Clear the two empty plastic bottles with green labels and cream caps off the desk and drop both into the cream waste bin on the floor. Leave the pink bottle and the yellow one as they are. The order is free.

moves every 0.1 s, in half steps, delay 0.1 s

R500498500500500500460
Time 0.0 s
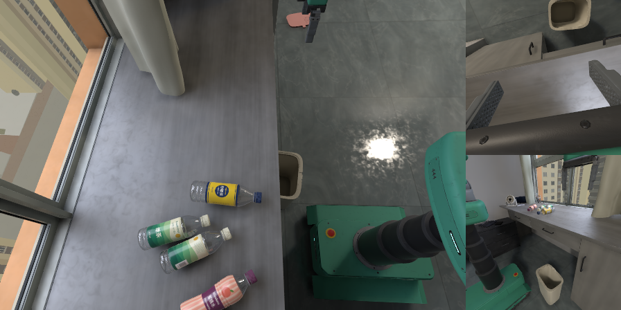C564 R550635421500600499496499400110e582543377

R494502484500500500460
R486504459501498502460
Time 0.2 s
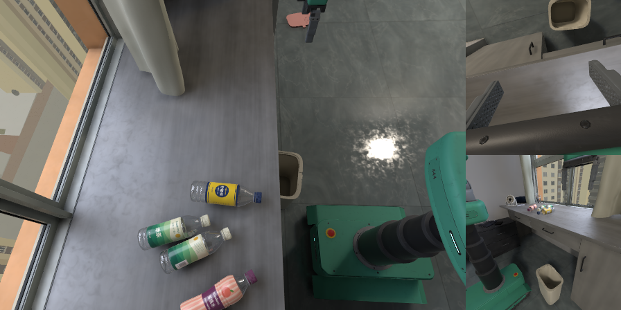C564 R550636420500600499496499400093e582543376

R475506434501496504469
R466508415500494506500
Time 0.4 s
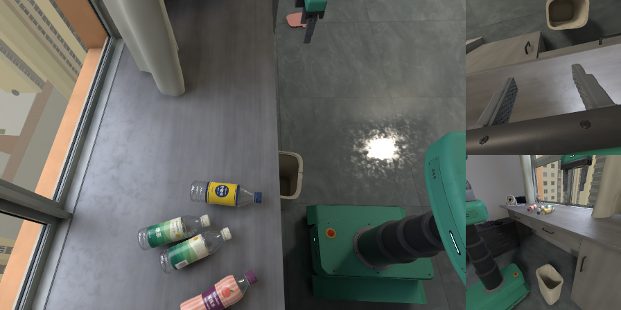C564 R548637415500600500497500400070e581542374

R461512407500492506500
R462514401500492506500
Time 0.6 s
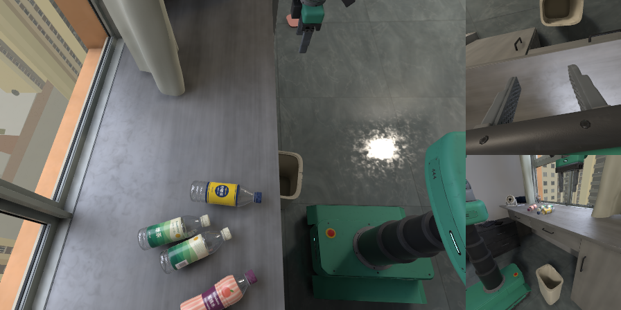C564 R543639402497600501500501400062e579538365

R460512402500492506500
R460514402500492506500
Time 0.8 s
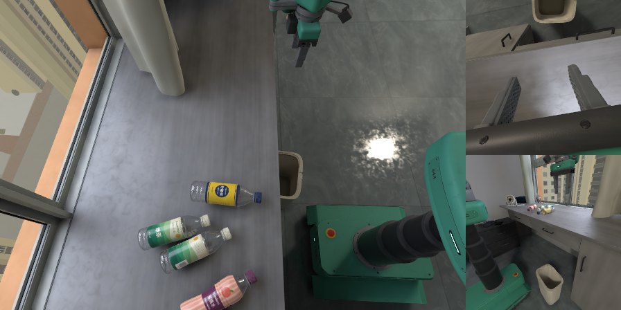C564 R540640394495600501503501400062e578537361

R460518402501490507500
R460514402501488510500
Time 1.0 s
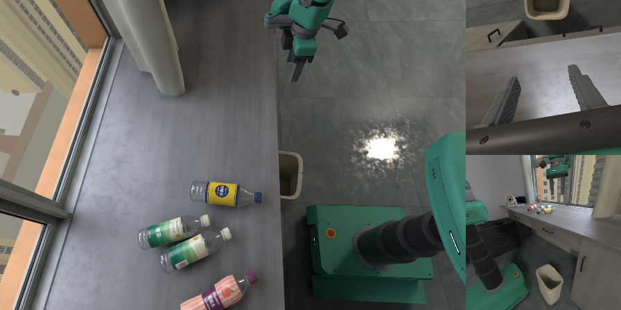C564 R536642383493600501506502400062e575536354

R460516402499490508500
R459518401499490508500
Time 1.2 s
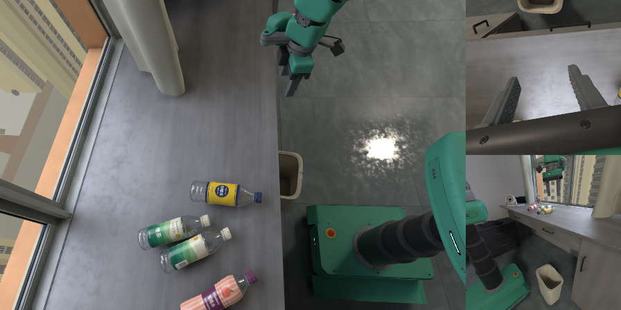C564 R530645369489599502511503401062e572535344

R460520402499488508500
R460520402499488508500
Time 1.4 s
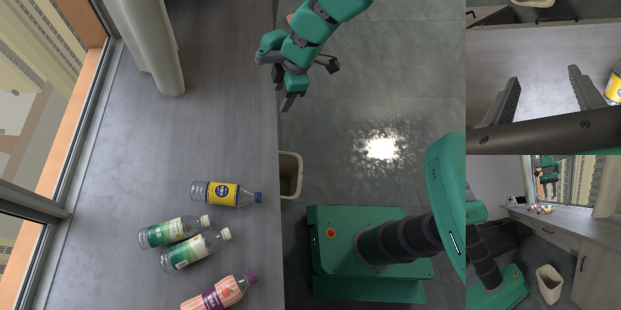C564 R526647358486599502515504401062e570536337

R459520404501488510500
R462522401501488510500
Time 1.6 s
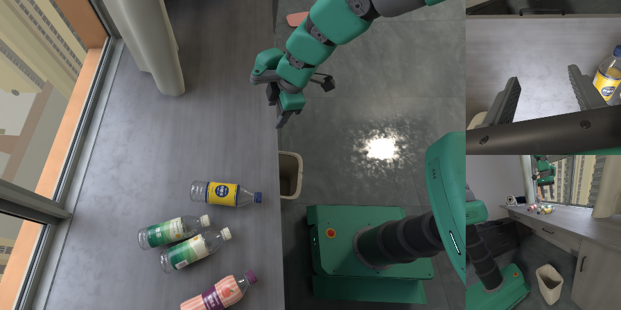C564 R523649351484599502518505402062e568536334

R459520404499488511500
R459520404498488510500
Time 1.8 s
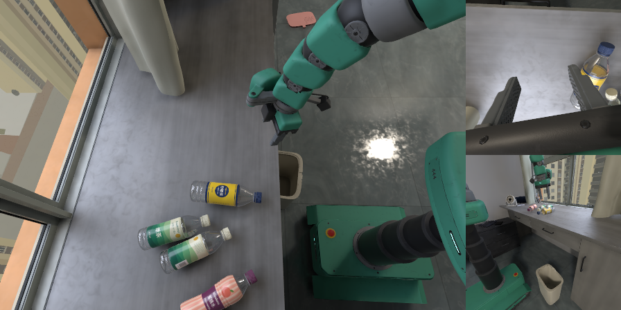C564 R519652339480598502523506403062e565538327

R460522402499490508500
R462524401501490510500
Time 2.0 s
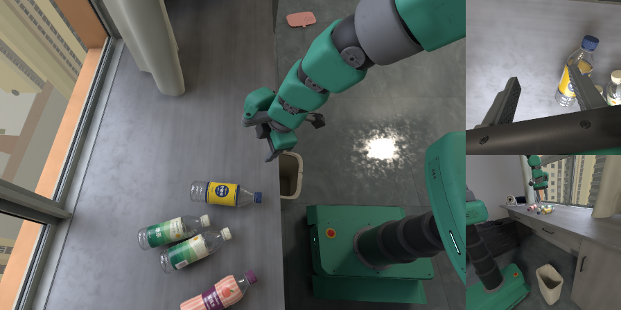C564 R513656326476597501527507404062e560540316

R460526405501490510500
R460526405499490508500
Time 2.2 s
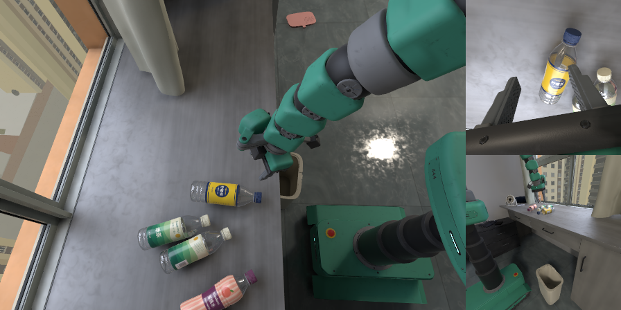C564 R510658318474596501530509405062e559541313

R459526404499490508500
R461526404499490508500
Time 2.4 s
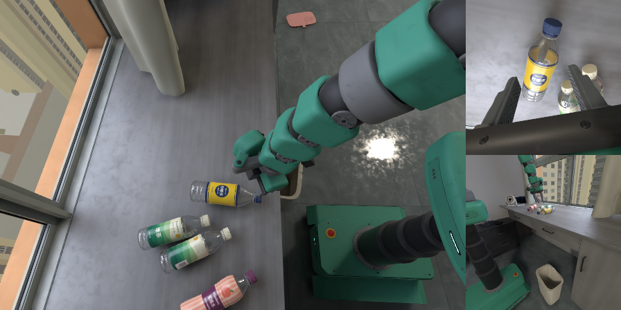C564 R505662305471596500534510406062e553546301

R461528404501492507500
R458528406501492507500
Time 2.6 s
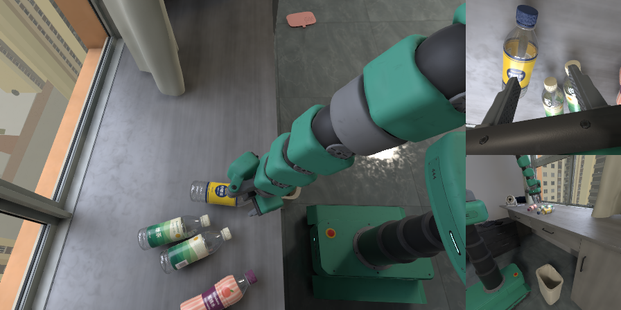C564 R501666294469595500536512408062e550549292

R466522418498494507500
R477518437498496504500
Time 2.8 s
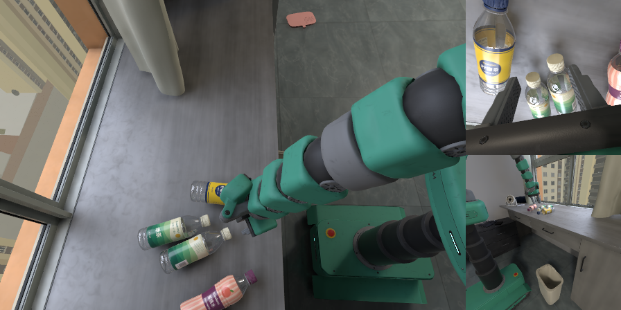C564 R497668287467594499538513408062e548551288

R487510464
R495504485
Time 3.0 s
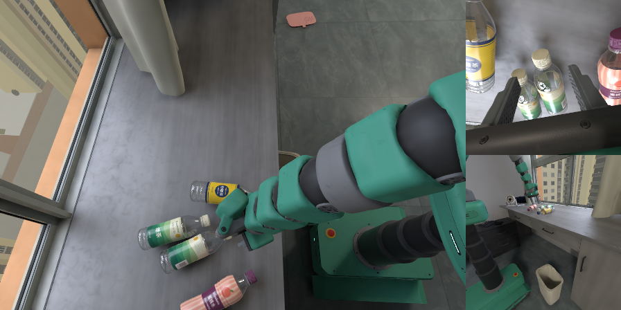C564 R495670280466594499539513409062e546554281

R500498497
hold
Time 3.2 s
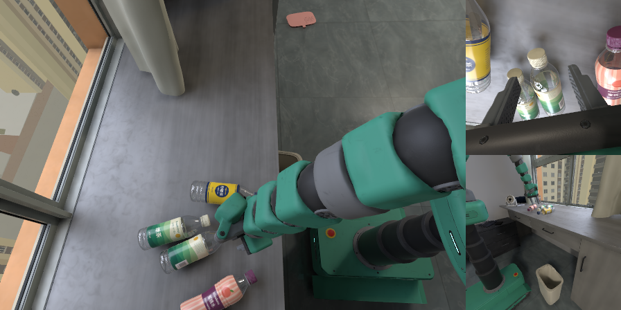C564 R495670280466594499539513409062e546554280

R500496500
hold
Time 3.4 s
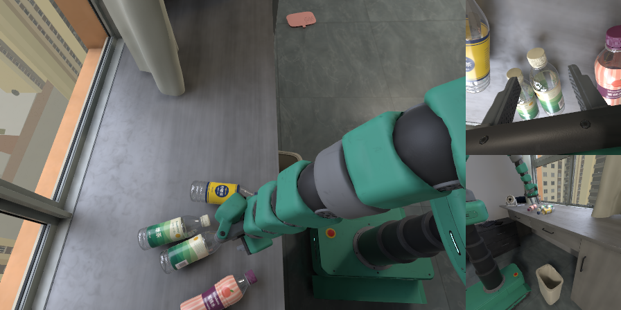C564 R495670280466594498539513409062e546554281

hold
R501494502
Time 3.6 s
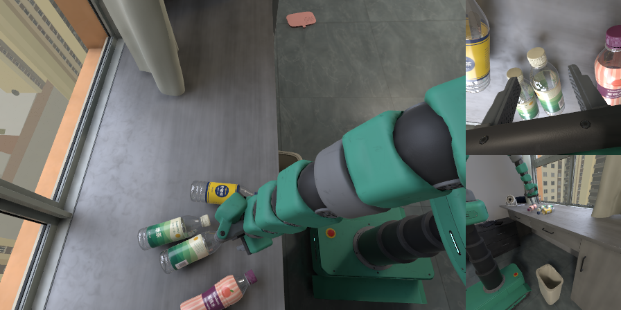C564 R495670280466594498539513409062e546554281

hold
hold
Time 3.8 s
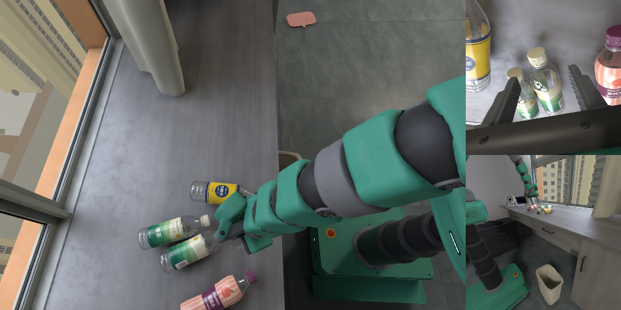C564 R495670280466594498539513409062e546554281

hold
R495518507
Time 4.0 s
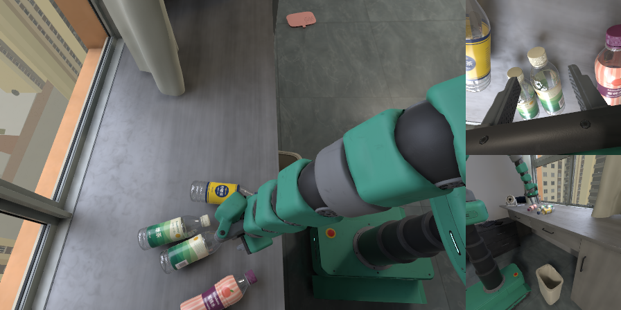C564 R495670280466594498539513409062e546554281

R488538513
R479554513
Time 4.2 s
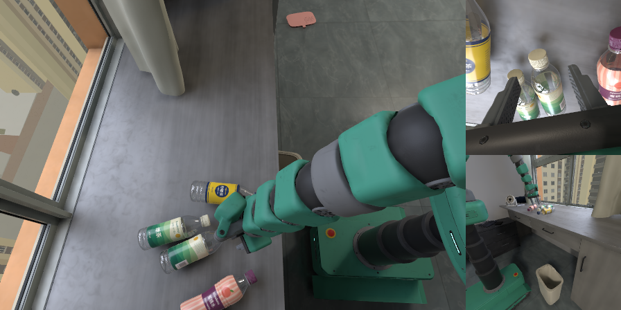C564 R494674282466594498539512409062e544558283

R477560507
R479558503
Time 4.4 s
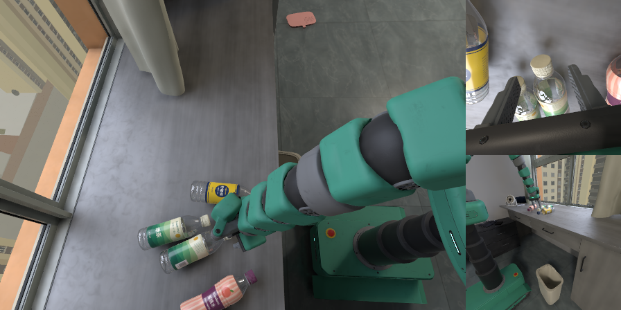C564 R492680282467594498539512409062e542561283

R482546500
R487538498
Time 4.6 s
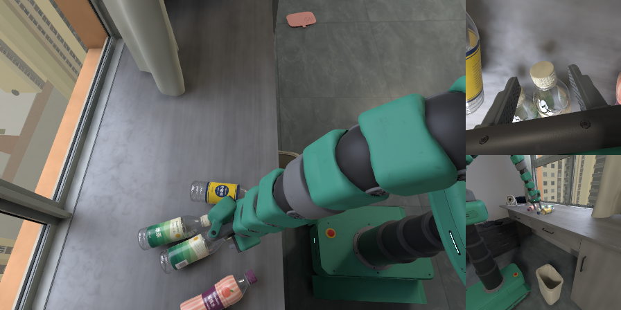C564 R490686283467594498539512409062e538567284

R489528499
R494512500
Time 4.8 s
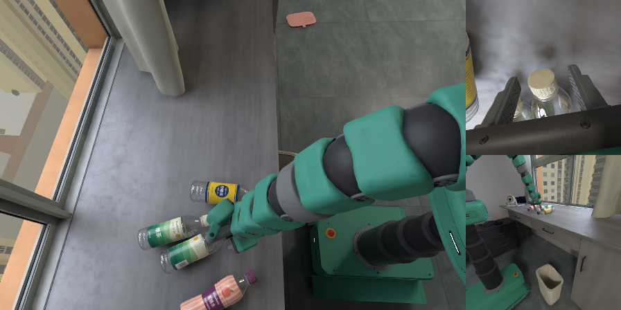C564 R488690282467594498539512409062e536572284

R497502500500500503500
hold
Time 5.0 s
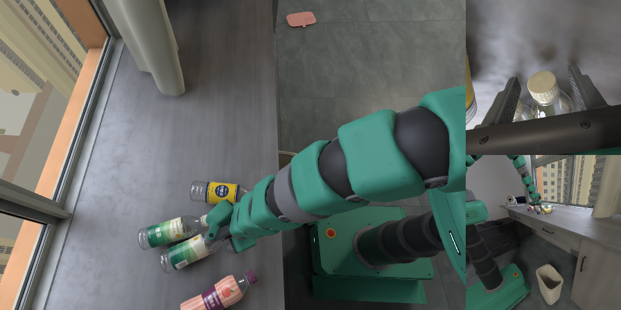C564 R487691283466594498539512409062e535574284

R502498499500500500460
R503498500500500500460
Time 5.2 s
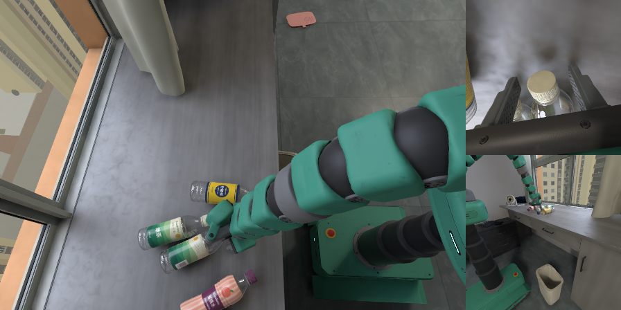C564 R487691282466594498539513409062e535574284

R503498500500500500460
R500498500500500500490
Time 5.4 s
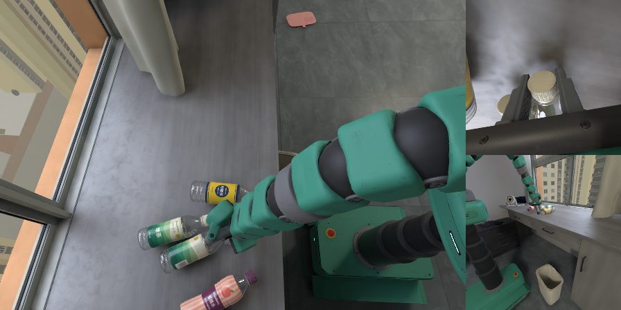C564 R488691283466594498539513409031e535574284

R500494500500500500490
R502474499500500500490
